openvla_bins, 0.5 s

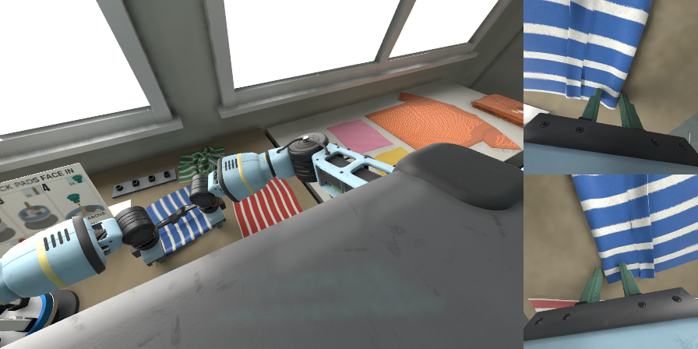R -169 176 660, 0 64 77, -57 -64 52, 31. L -339 266 582, -13 68 72, 58 64 -50, 32. Base. Head -25 50. Camera 1433, 0 -64 -77

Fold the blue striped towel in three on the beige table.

128 128 130 128 128 128 60 128 129 131 128 128 128 60 128 128 128 128 128
